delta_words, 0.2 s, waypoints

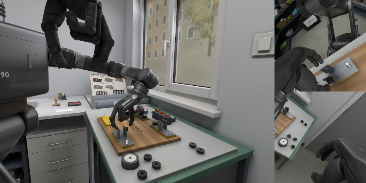R -101 -12 254, 0 100 0, 92 0 40, 37, tips 15 21 124, 24 72 125, 6 73 125, -10 40 66, -22 39 59. L -56 234 591, -2 100 0, 89 2 45, 54, tips 15 -12 124, 24 -81 125, 6 -81 125, -10 -40 65, -21 -39 57. Base. Camera 335, 0 15 99, 100 -2 0

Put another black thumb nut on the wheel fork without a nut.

R right 0 close 1t500500500i500500500m500499500r500500500l500500500 L right 13 up 22 near 32 ccw 9 open 1t500500500i500500500m500500500r500500500l500500501 B500500500
